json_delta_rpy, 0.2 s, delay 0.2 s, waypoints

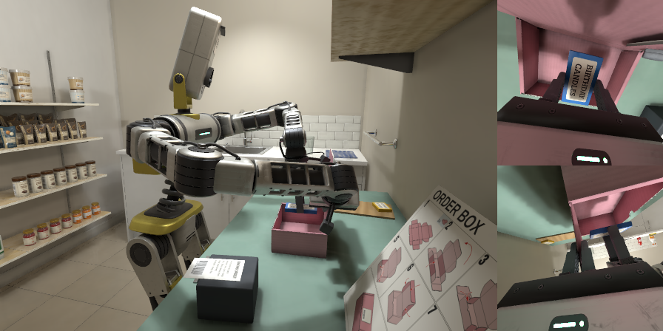R 520 -82 136, -12 81 -57, -99 -13 2, 7. L 437 -13 110, 12 1 -99, 8 -100 0, 53. Base. Camera 539 -848 405, -30 93 -20, 95 31 0

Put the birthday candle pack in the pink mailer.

{"right": {"position": {"x": 0.7, "y": 0.4, "z": 0.5}, "rotation": {"roll": 0.0, "pitch": 0.5, "yaw": -0.2}, "grip": 0.00}, "left": {"position": {"x": 4.1, "y": -31.2, "z": -79.6}, "rotation": {"roll": -0.3, "pitch": -0.4, "yaw": 0.2}, "grip": 0.39}, "base": {"forward": -0.1, "left": 0.0, "turn_left": 0.0}}
